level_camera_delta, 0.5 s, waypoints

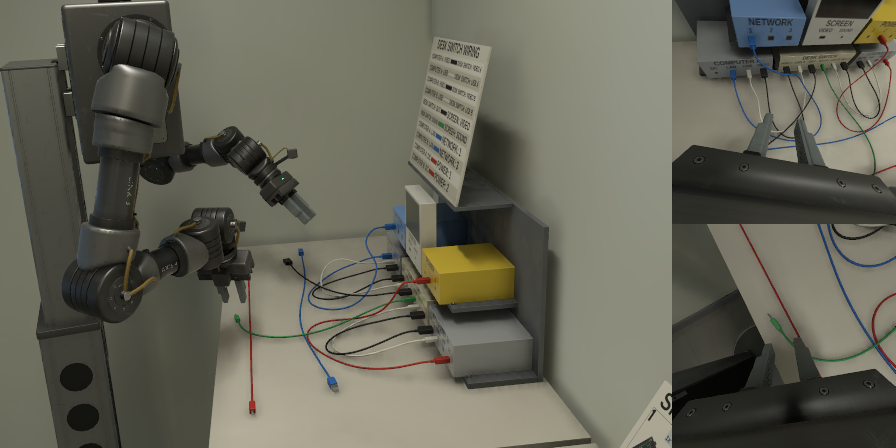R -249 606 1472, 7 91 42, 99 -1 -14, 28. L -93 503 1713, 68 71 -20, -29 0 -96, 31. Base. Camera 1486, -1 29 96, 100 5 0

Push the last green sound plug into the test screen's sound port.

R497517524500486501500 L500500500 B500500500
